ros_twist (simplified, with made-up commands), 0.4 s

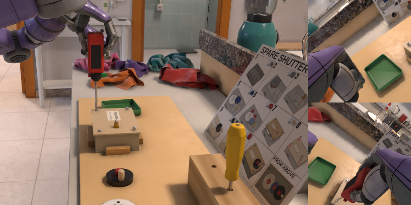R 458 107 244, -1 1 -100, 100 3 -1, 35, tips 15 20 124, 20 71 125, 4 71 124, -12 70 121. L 473 268 150, 1 0 -100, -100 0 -1, 0, tips 21 -44 80, 17 -47 124, 6 -44 74, -10 -40 66. Base. Camera 414 -905 445, 19 92 -33, 98 -19 3

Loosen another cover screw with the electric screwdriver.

right_twist: {linear: {x: 0.000, y: 0.000, z: 0.000}, angular: {x: 0.00, y: 0.00, z: 0.00}}
right_gripper: {position: 0.021}
right_thumb: {thumb_x: 0.000, thumb_y: 0.000, thumb_z: 0.000}
right_index: {index_x: 0.000, index_y: 0.000, index_z: 0.000}
right_middle: {middle_x: 0.000, middle_y: 0.000, middle_z: 0.000}
right_ring: {ring_x: 0.000, ring_y: 0.000, ring_z: 0.000}
left_twist: {linear: {x: 0.000, y: 0.000, z: 0.000}, angular: {x: 0.00, y: 0.00, z: 0.00}}
left_gripper: {position: 0.000}
left_thumb: {thumb_x: 0.000, thumb_y: 0.000, thumb_z: 0.000}
left_index: {index_x: 0.000, index_y: 0.000, index_z: 0.000}
left_middle: {middle_x: 0.000, middle_y: 0.000, middle_z: 0.000}
left_ring: {ring_x: 0.000, ring_y: 0.000, ring_z: 0.000}
cmd_vel: {linear: {x: 0.000, y: 0.000}, angular: {z: 0.000}}
